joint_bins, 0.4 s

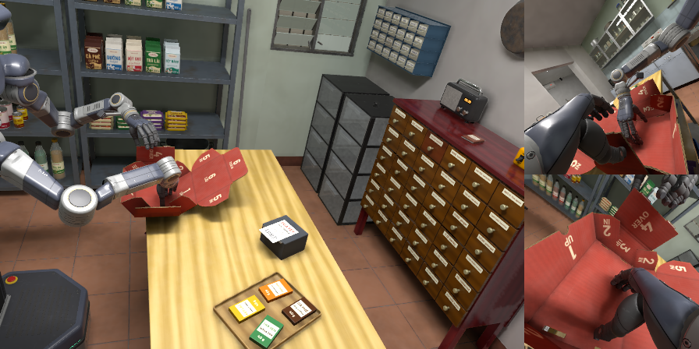R joints 22 68 -74 56 95 -70 -62, 567 -43 836, 1 0 -100, 5 100 0, 85, tips 15 -4 124, 21 96 125, 5 95 124, -13 97 121, -28 98 106. L joints 59 45 -63 101 94 -59 -45, 501 98 983, 29 -54 -79, -37 70 -61, 66, tips 14 -6 124, 21 -87 125, 4 -87 125, -13 -88 122, -28 -89 109. Torso joints 530. Base. Camera 506 -1276 1727, 28 81 -51, 96 -24 15

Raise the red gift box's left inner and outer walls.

128 127 128 128 128 129 128 222 128 128 128 128 128 128 128 128 128 128 128 128 128 128 128 113 134 119 132 109 140 149 167 129 128 129 128 128 128 128 128 128 128 128 128 128 128 128 129 128 128 128
